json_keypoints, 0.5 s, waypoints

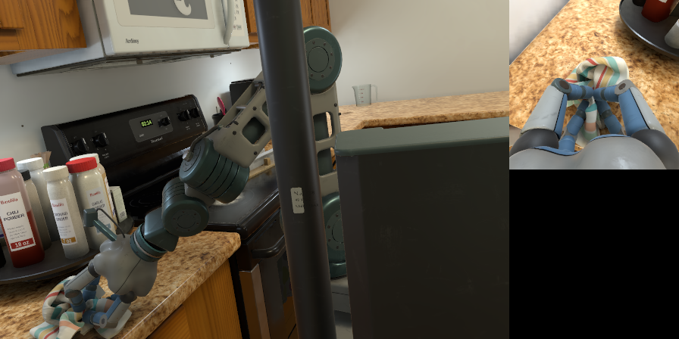R -10 551 945, -6 78 -62, 74 -39 -55, 11, tips 0 -14 153, 10 0 151, 0 15 154, -17 0 155. Base. Camera -545 89 1297, 94 24 -24, 21 -97 -14
{"arm": {"points": [-3.6, 457.1, 1020.2, -21.6, 556.6, 953.8, 1.0, 544.8, 937.0], "thumb": [0.0, -14.4, 152.7], "index": [9.9, 0.0, 151.4], "middle": [0.0, 15.1, 153.7], "ring": [-16.7, 0.0, 154.5]}, "base": [0.0, 0.0, 0.000]}

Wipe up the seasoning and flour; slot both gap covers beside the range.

{"arm": {"points": [-84.2, 476.2, 1012.2, -98.9, 572.8, 941.8, -84.0, 565.0, 930.9], "thumb": [0.0, 2.1, 141.7], "index": [-16.1, 0.0, 131.6], "middle": [0.0, -16.7, 130.3], "ring": [17.0, 0.0, 130.4]}, "base": [0.1, 0.0, 0.000]}
